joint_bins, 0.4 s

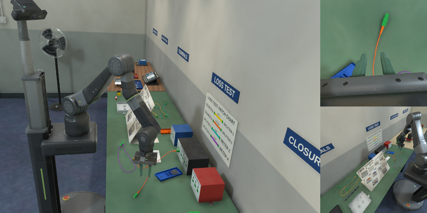R joints 40 55 84 0 41 65, 419 -387 88, 0 0 -100, -97 25 0, 30. Torso joints 544. Base. Camera 222 -1448 923, 21 90 -39, 98 -21 6

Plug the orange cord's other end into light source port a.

146 135 124 127 124 169 70 128 128 128 128
